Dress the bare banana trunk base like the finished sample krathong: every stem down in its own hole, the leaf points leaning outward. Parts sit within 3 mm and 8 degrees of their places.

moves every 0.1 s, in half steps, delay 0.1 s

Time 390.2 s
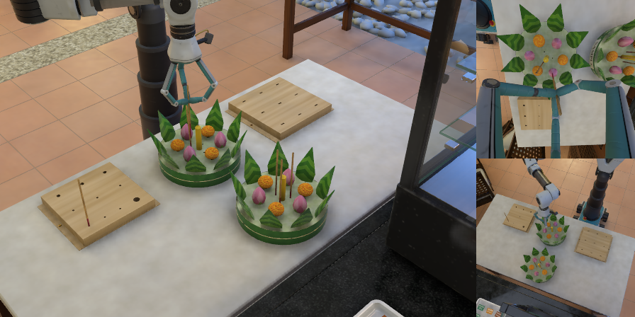C538 R473714573501600492525492403000t500495666i507503667m494503667e381645593

R534574538501508498500
R515556519
hold
hold
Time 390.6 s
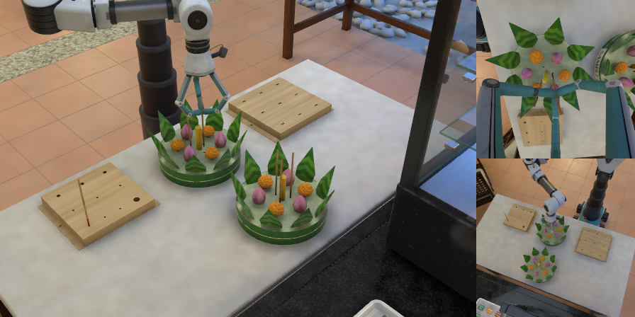C538 R477725578501600493521493403000t500495666i507503667m494503667e385651594

hold
R499498502498500499500
hold
hold
hold
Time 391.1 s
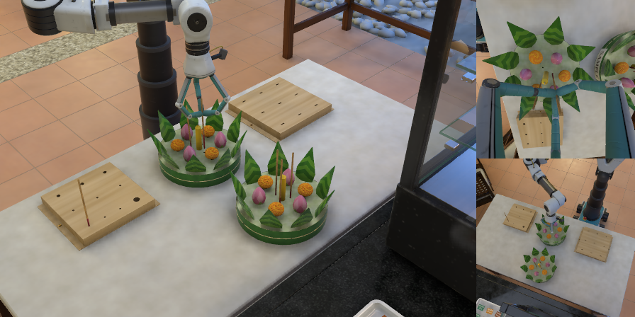C538 R477725577502600492521492403000t500495666i507503667m494503667e385651594

R498500506494500500500
R498504508489500501500t500503499i492498496
R498506508
R499504504
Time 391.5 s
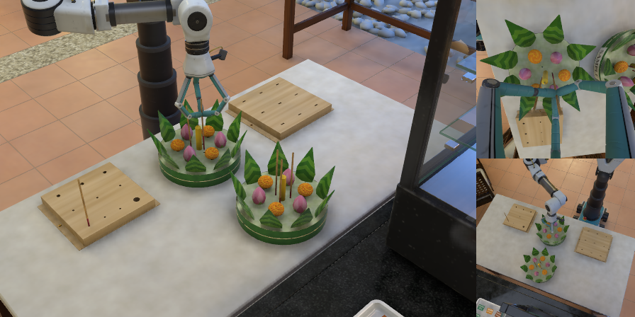C538 R477726578501599488521488403000t500495667i506504667m494503667e384651594

R499502502
hold
hold
hold
R501496504502500501500
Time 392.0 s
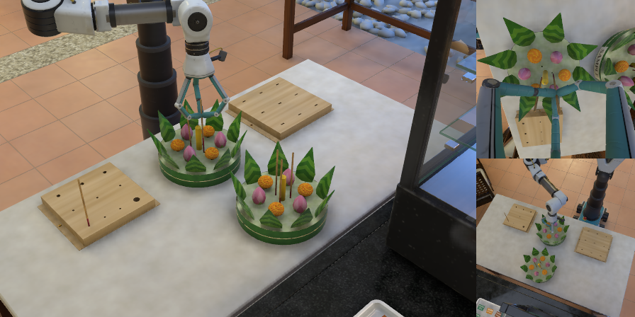C538 R477727578501599487521487403000t500495667i506504667m495503667e384652594

R501494504504500501500
R501496502
R501498502i492496495m508498496
hold
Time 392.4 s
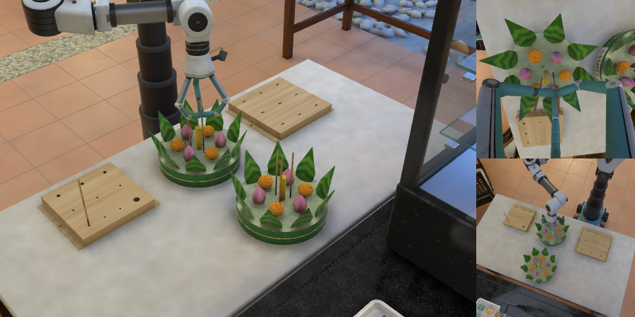C538 R477726578501599489521489403000t500495667i506504667m495503667e385652594

R501500504
hold
hold
hold
R499496502502498499500
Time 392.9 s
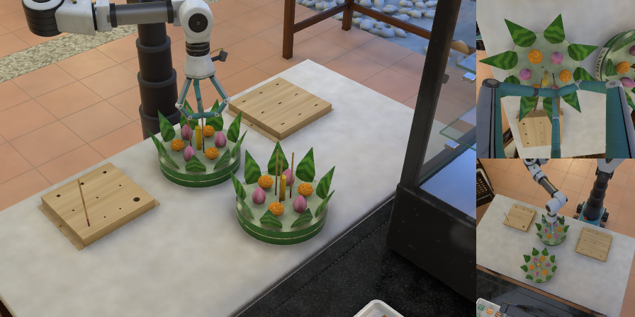C538 R477727578501599489521489403000t500495667i506504667m495504667e385652594

R499494502
R498496501
R499500502
hold
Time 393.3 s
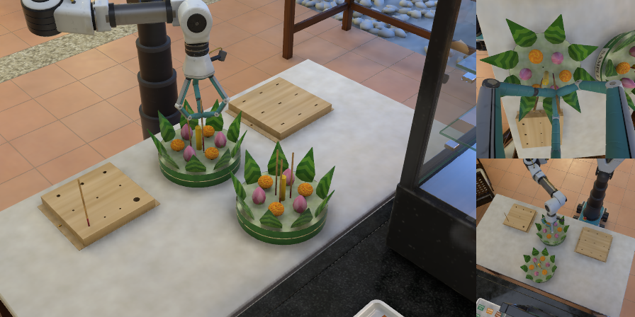C538 R476727578502600490522490403000t500495667i506504667m495504667e384652594

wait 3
R501498504
R501502504500502500500
R501506504e498496499
R501508504
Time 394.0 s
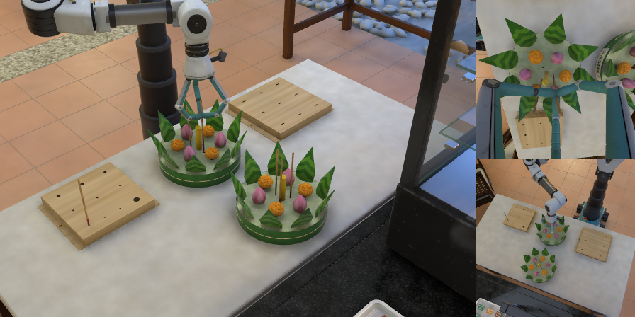C538 R477727578502600490521490403000t500495667i506504667m495504667e384652594

R501508502
R499510502
R499510502
R499510504
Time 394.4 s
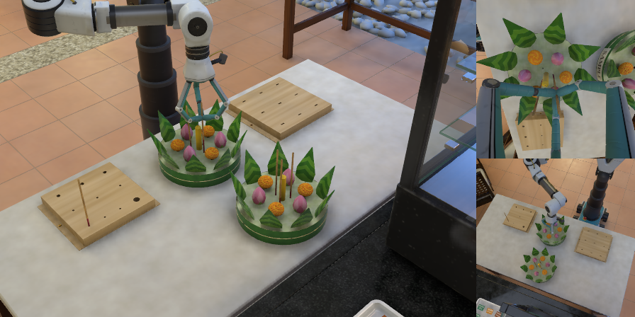C538 R477729578501600490521490403000t500495667i506504667m495504667e384652594

R499510504
R501512504t500504498i493495495m507497496
R501512502
R501512502
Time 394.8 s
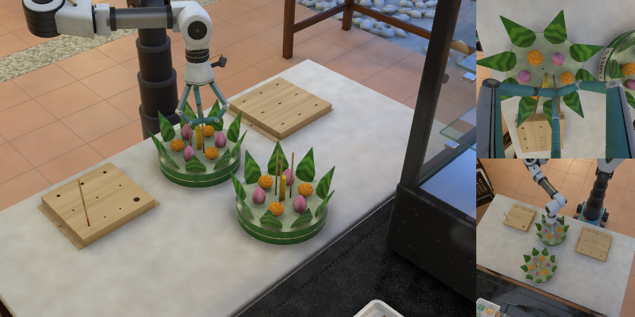C538 R477732578501600491521490403000t500495667i507504667m495504667e385653594

R499510502
R499510504
hold
hold
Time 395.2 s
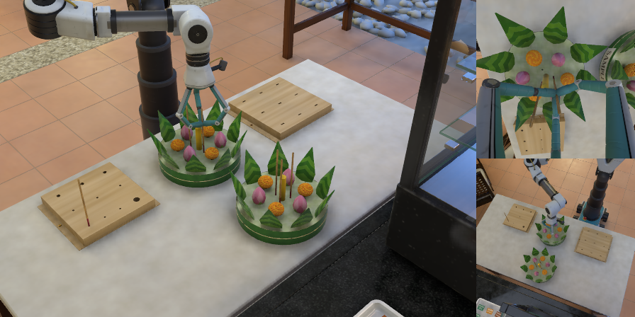C538 R477734578502600490521490403000t500495667i507503666m495503667e385654594

hold
Rt500502499i496498498m503499498
Rt500500501i499500500m501500500
Rt500499500i501500500m499500500
Rt500498500i501501500m499501500
Rt500497500i502501500m498501500
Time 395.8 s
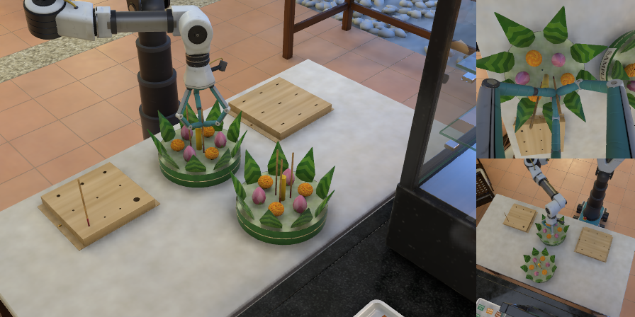C538 R477734578502600490521490403002t500494667i508504667m494504667e385654594

Rt500497500i502501500m498501500
Rt500492500i506504500m493504500
Rt500493500i504503500
Rm495502501
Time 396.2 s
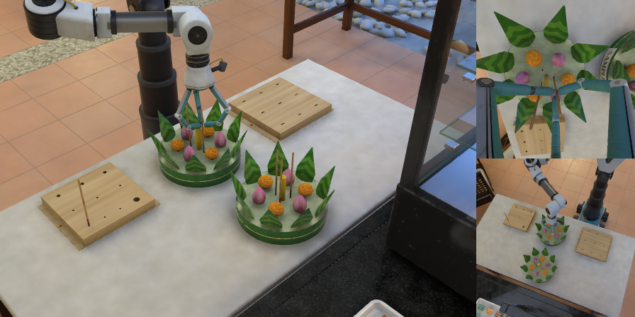C538 R477734578501600490521490403016t500486667i513507667m488508667e385654594

Rt500498501i501501501
hold
Rt500499500
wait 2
R501472502t500499500i501500500m499501500
R499446502
R497410503502496501500
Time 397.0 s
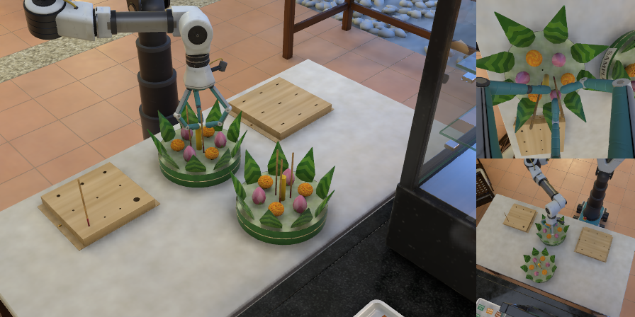C538 R477732578501600490521490403021t500483667i515508668m486508668e384653594

R490396505504488501500
R478402510508466500500
R464426516512444502500e461462498
R453460517516430503500e451468502
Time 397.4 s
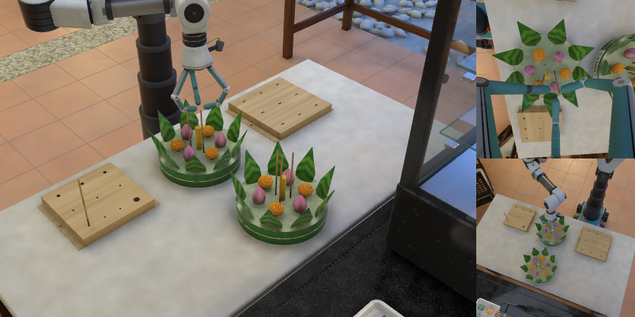C538 R474716579502600493533493406022t500483667i515508668m485509668e380646593

R455486518516428501500
R467518513513448500500
R483534509506470500500
R494532506
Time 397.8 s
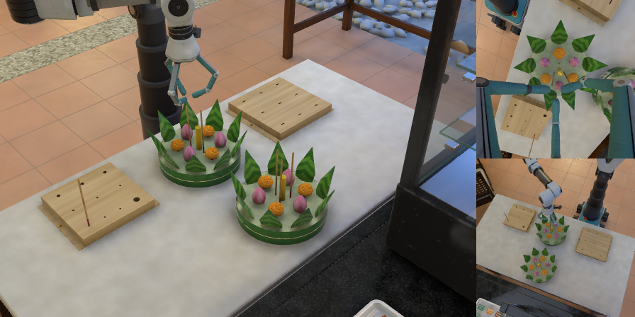C538 R467715582503600503565500424022t500483667i515508668m485509668e374644594

R499518504502496501500
hold
R499498504500500500500
hold
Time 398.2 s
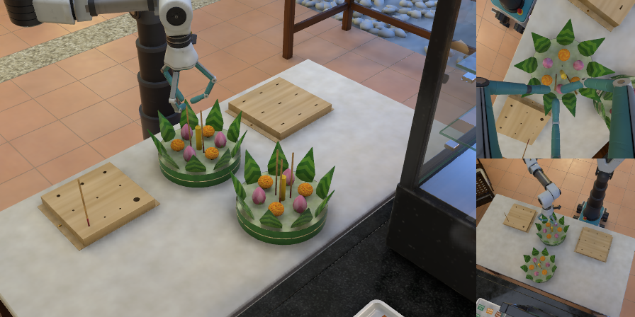C538 R467718582503600504568501426022t500483667i515508668m485509668e374645594

hold
R492476493
R481460482
R456456451
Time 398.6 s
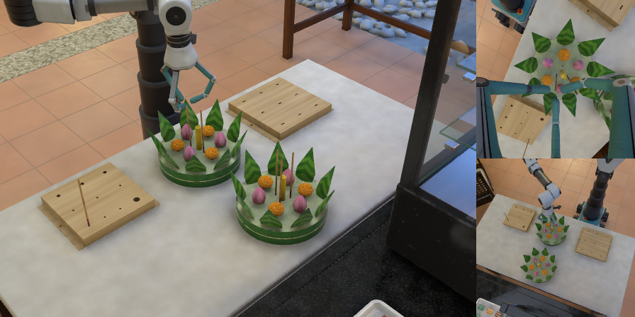C538 R466717581502600504568501426022t500483667i515508668m485509668e373644594

R433470425498500501500
R414486405
R408496397496500501500
R407500392e454488513
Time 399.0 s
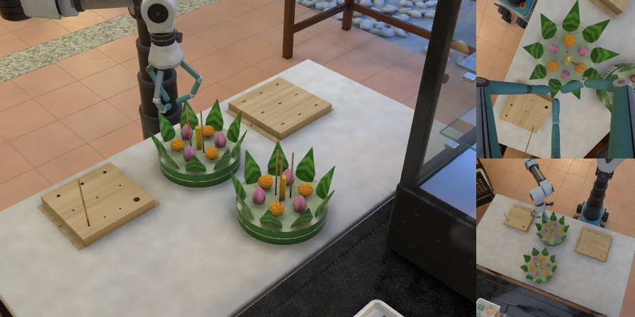C538 R454712568502600503567501426022t500483667i515508668m485509668e365642596

R407500392496500501500e463490512
R407500392496500501500e472488508
R409502393
R409502395493500502500
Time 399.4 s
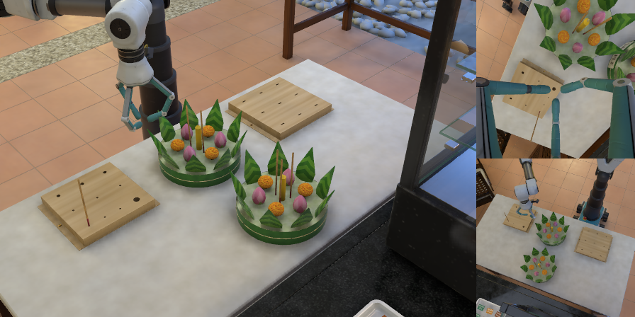C538 R438713548502600501568499426022t500483667i515508668m485509668e359640598

R407504394
R407506394493500502500
R409508395
R414518398
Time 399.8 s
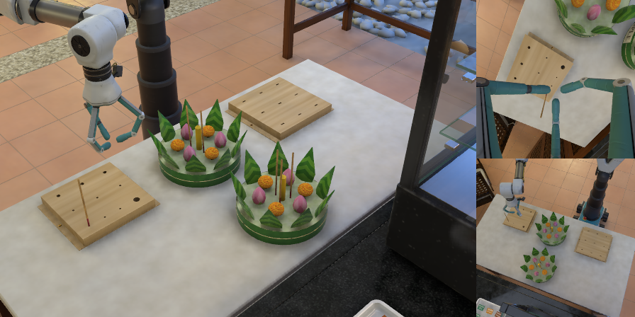C538 R422714528502600499568498426022t500483667i515508668m485509668e359640598

R421528409496500501500
R445542435e534512492
R469548465
R489534488
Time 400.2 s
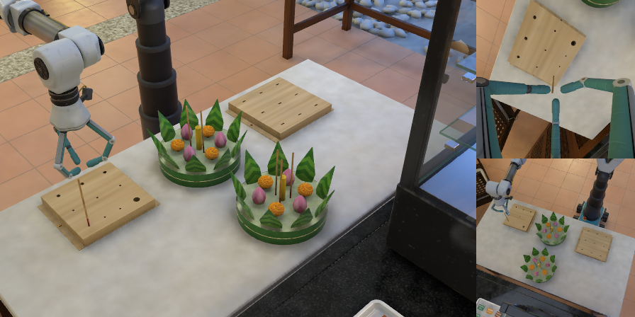C538 R410720513502600498568497426022t500483667i515508668m485509668e364642596

R498516499
R499502504498502501500
hold
hold
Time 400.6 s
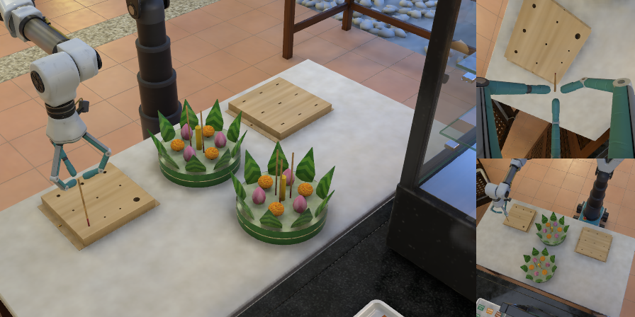C538 R409724512501600497567497426022t500483667i515508668m485509668e364643596

R501508502
R501522502498500499500
R503536503
R501542504498498499500
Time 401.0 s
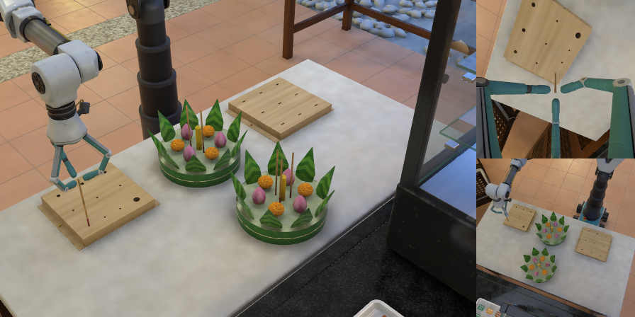C538 R409727511501600497567496426022t500483667i515508668m485509668e365644596

R501544504
R501540502
R501534502
R501526502
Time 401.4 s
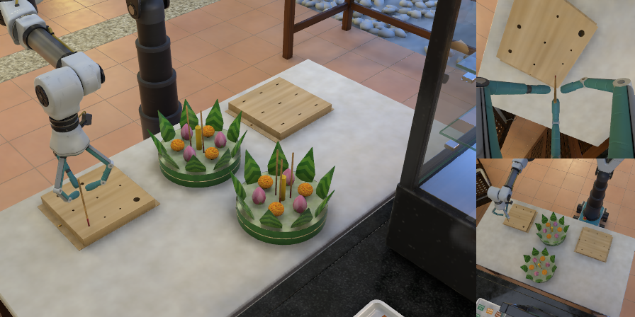C538 R409735511502600496568496426022t500483667i515508668m485509668e366647596

hold
hold
hold
hold
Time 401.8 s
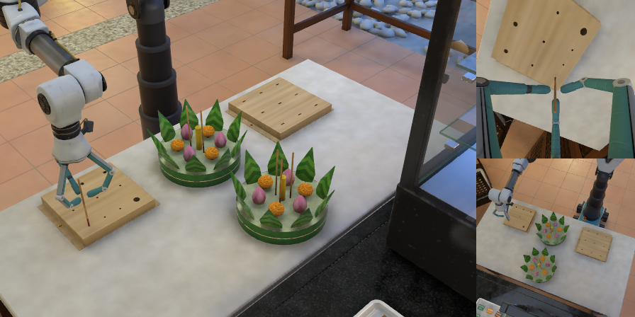C538 R409738511502600496568496426022t500483667i515508668m485509668e367648596

Rt500505500i495498500m504497500
hold
Rt500505500i495498500m504497500
R501498504t500505500i495497500m505498500
Rt500505500i496497500m505498500
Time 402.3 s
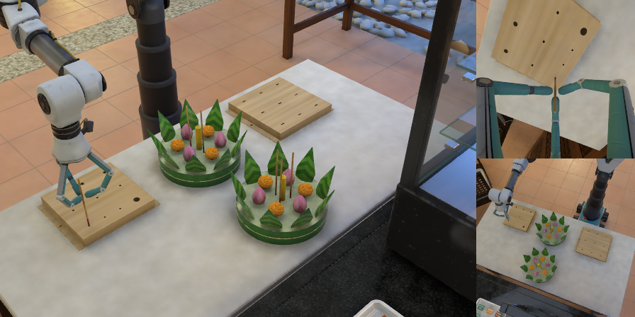C538 R409737511502600496568496426010t500488667i510506668m490506668e367648596

Rt500505500i496497500m505498500
Rt500505500i495497500m504497500
Rt500501499i499499499m501499499
Rt500502498i496498497m504497497
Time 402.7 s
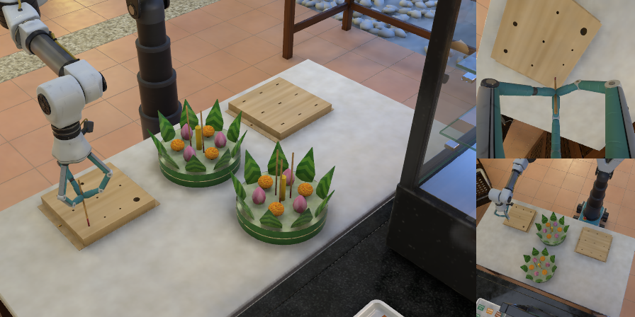C538 R409738511502600496568496426001t500494668i506503669m494504669e367648596

Rt500505496i494496495m507496495
R499484504t500506496i493496495m507496495
R501462504
R501436509
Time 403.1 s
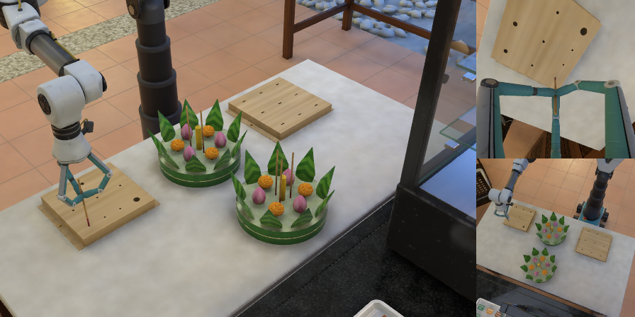C538 R409737511502600496568496426000t500494667i505503667m494504667e366647596

R502420520
R509410545500502500500e457466510
R518404577500504500500e435462520
R528406607501504498500e425462525
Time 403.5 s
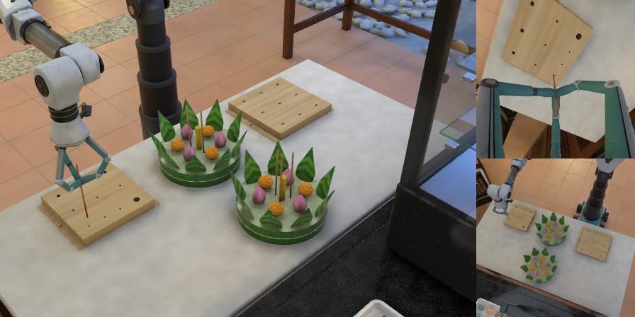C538 R410724515502600496567496426000t500494666i505503667m494504667e358642598

R537412624501506498500
R548424632501506498500
R557436635502506499500
R568446634502506499500
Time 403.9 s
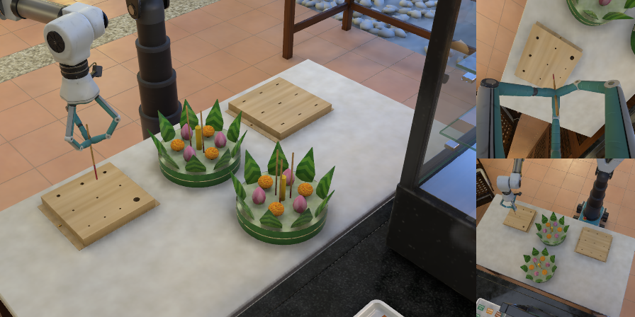C538 R417709536502600494565494424000t500494666i505503667m494504667e346637603

R577454632502508499500
R586464631501508498500
R592474629501508498500e516496490
R597484626501508498500
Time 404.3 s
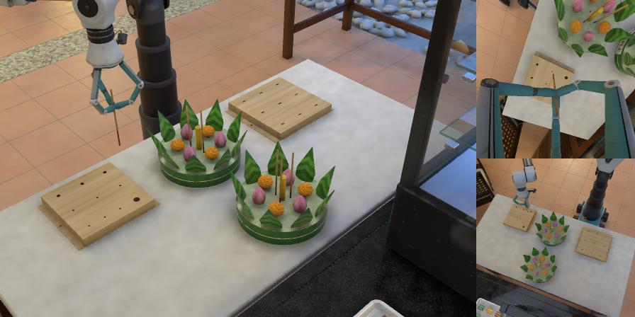C538 R430702558503600494561493421000t500494666i505503667m494504667e346636603

R604490619501508498500
R610498611501508498500
R617504603501508498500
R624518586501508498500
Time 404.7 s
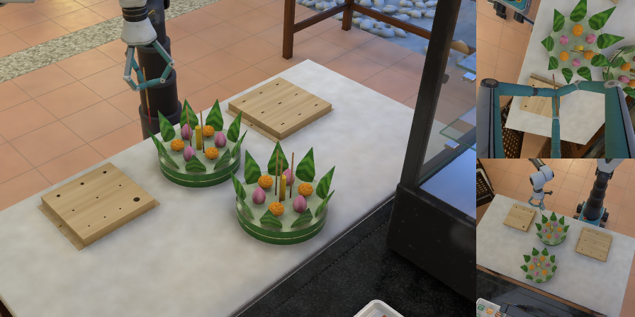C538 R448701578503600493557492418000t500494666i505503667m494504667e358638598

R631536563501506498500
R621562535501506498500
R600590509e581544489
R564602496e551542499
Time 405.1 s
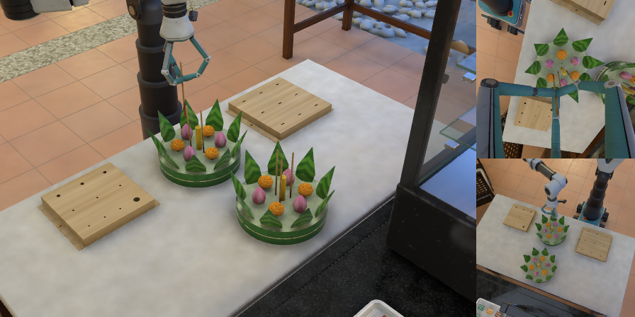C538 R470708588504600493554492416000t500494666i505503667m494504667e378644593

R531596495
R509572497
R502538501
R499512502
